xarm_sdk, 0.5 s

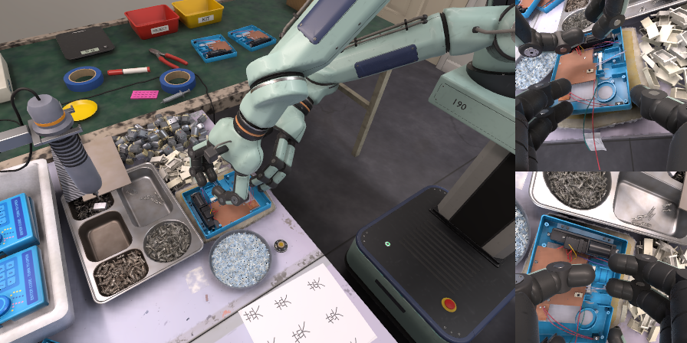R 783 -324 66, 39 -21 -90, 15 -95 29, 12, tips 0 -18 158, 15 16 160, -15 17 160. L 680 -335 46, 80 16 -58, 3 -97 -24, 69, tips 0 46 177, 15 -44 178, -15 -47 178. Camera 932 65 582, -37 -54 -75, -84 54 3
right.set_servo_cartesian([783.2, -323.8, 65.9, 162.3, -19.7, 14.9])
right.set_gripper_position(66)
right.move_thumb(0.0, -17.9, 158.3)
right.move_index(15.2, 16.4, 160.0)
right.move_middle(-15.2, 16.5, 160.1)
left.set_servo_cartesian([680.3, -334.6, 46.1, -157.9, -50.9, -16.0])
left.set_gripper_position(387)
left.move_thumb(0.0, 46.3, 176.7)
left.move_index(15.2, -44.4, 178.0)
left.move_middle(-15.2, -46.7, 178.1)

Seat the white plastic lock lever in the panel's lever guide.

right.move_thumb(0.0, -17.7, 158.1)
right.move_index(15.2, 16.6, 159.9)
right.move_middle(-15.2, 16.6, 160.2)
left.set_servo_cartesian([680.5, -334.7, 45.7, -158.1, -51.0, -15.8])
left.set_gripper_position(379)
left.move_thumb(0.0, 45.0, 176.3)
left.move_middle(-15.2, -45.4, 178.1)
